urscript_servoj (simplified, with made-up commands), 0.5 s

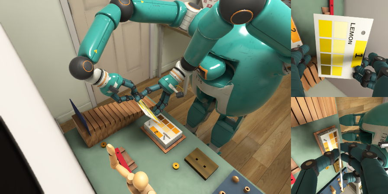R joints 114 45 -111 66 -31 98 42, 448 -141 990, -64 15 -76, -75 12 65, 0, tips 0 -7 144, 12 7 146, -12 7 146. L joints 143 10 -117 123 -128 69 149, 410 -85 959, 78 -14 -61, 60 -10 80, 121, tips 0 70 146, 12 -68 146, -12 -68 147. Torso joints 462. Base. Camera 728 307 1472, -45 -58 -68, -78 62 -1
right: servoj([1.9898, 0.7808, -1.9337, 1.1471, -0.5374, 1.7185, 0.7407])
right: rq_move(255)
right: set_thumb([0.000, -0.007, 0.144])
right: set_index([0.012, 0.007, 0.146])
right: set_middle([-0.012, 0.007, 0.146])
left: servoj([2.5005, 0.1781, -2.0381, 2.1384, -2.2330, 1.2014, 2.6034])
left: rq_move(11)
left: set_thumb([0.000, 0.070, 0.146])
left: set_index([0.012, -0.068, 0.146])
left: set_middle([-0.012, -0.068, 0.147])
set_torso([0.462])
set_base([0.000, 0.000, 0.0000])

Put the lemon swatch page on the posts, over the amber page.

right: servoj([1.9890, 0.7817, -1.9337, 1.1465, -0.5373, 1.7186, 0.7396])
right: set_thumb([0.000, 0.018, 0.129])
right: set_index([0.012, -0.012, 0.136])
right: set_middle([-0.012, -0.013, 0.135])
left: servoj([2.4921, 0.1654, -2.0545, 2.1261, -2.2510, 1.2052, 2.5975])
left: rq_move(32)
left: set_thumb([0.000, 0.064, 0.146])
left: set_index([0.012, -0.062, 0.146])
left: set_middle([-0.012, -0.063, 0.147])
